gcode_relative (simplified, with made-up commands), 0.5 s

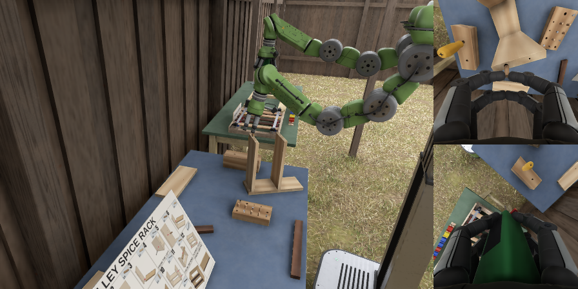R 704 -154 458, 6 2 -100, 61 79 5, 18, tips 19 -16 145, 18 18 145, -18 18 145, -18 -18 145. L 629 195 289, 20 7 -98, -31 95 0, 3, tips 18 10 130, 18 -8 131, -18 -6 130, -18 6 129. Base. Camera 199 1313 790, 42 -80 -43, -88 -48 3

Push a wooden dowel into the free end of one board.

T1 G91 G1 X0.0 Y0.0 Z0.0 A0.0 B0.0 C0.0 S2.9
T2 G91 G1 X0.3 Y-0.5 Z-5.9 A0.0 B0.0 C0.0 S0.0
